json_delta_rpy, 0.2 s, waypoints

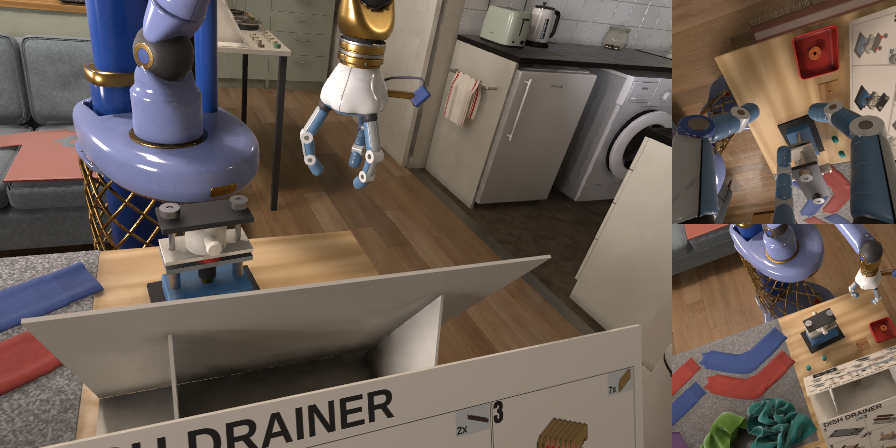R 544 58 1010, 0 0 -100, 39 -92 0, 59, tips 0 -38 146, 33 19 147, -33 19 147. Base. Camera 980 -381 1285, -61 61 -52, 65 75 12

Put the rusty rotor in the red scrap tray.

{"done": true}
